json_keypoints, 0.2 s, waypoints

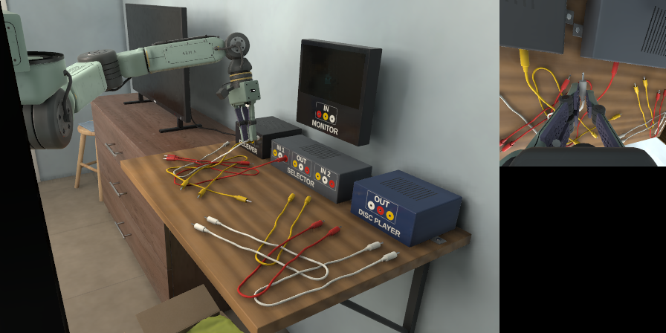R 778 124 100, 2 -29 -96, 7 -95 29, 11. Base. Camera 148 -783 458, 53 76 -38, 83 -56 2
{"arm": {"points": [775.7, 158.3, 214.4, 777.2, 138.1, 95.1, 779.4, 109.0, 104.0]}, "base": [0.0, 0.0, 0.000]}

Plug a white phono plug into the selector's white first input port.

{"arm": {"points": [776.3, 125.5, 194.1, 775.2, 90.5, 78.9, 774.8, 71.9, 86.3]}}
